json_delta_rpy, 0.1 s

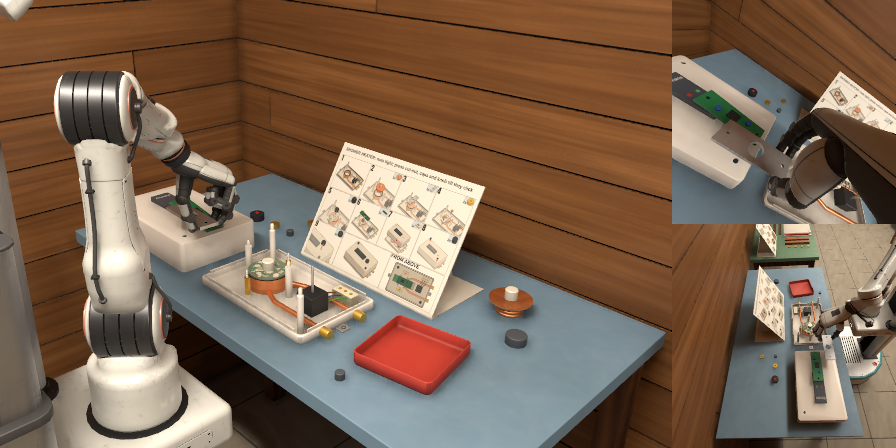R 428 317 140, -1 5 -100, 100 -3 -1, 43, tips 22 34 176, 34 99 178, 9 99 177, -15 61 80, -31 60 72. Base. Camera -384 -929 787, 64 65 -41, 72 -70 2

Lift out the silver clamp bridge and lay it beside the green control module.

{"arm": {"position": {"x": -0.3, "y": 3.6, "z": -9.8}, "grip": 0.21}}
